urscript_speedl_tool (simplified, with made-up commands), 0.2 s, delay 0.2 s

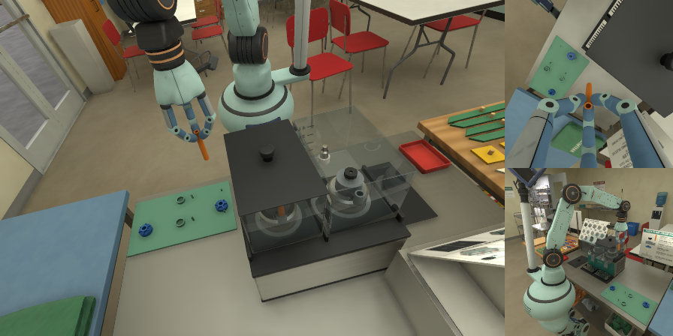R -163 299 421, 1 100 0, 33 0 -94, 7, tips 0 -13 146, 10 6 146, -10 5 146. Base. Camera 1418, -10 70 70, 99 15 0

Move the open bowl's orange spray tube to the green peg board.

speedl(in_tool([-0.118, -0.083, 0.230, -0.04, 0.01, -0.08]), a=5)
rq_move(255)
set_thumb([0.000, 0.000, 0.000])
set_index([0.000, 0.000, 0.000])
set_middle([0.000, 0.000, 0.000])
set_base([0.000, 0.000, 0.00])
